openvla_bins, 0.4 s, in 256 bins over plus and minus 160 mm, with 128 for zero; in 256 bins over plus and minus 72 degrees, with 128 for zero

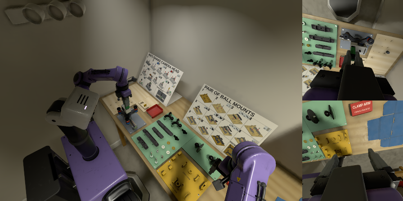R 272 306 514, 2 71 70, 61 55 -57, 94. L -154 17 855, 2 72 70, -62 -54 57, 14. Base. Camera 811, -2 -71 -70

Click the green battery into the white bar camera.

128 128 128 128 128 128 255 127 134 133 128 128 128 24 128 128 128
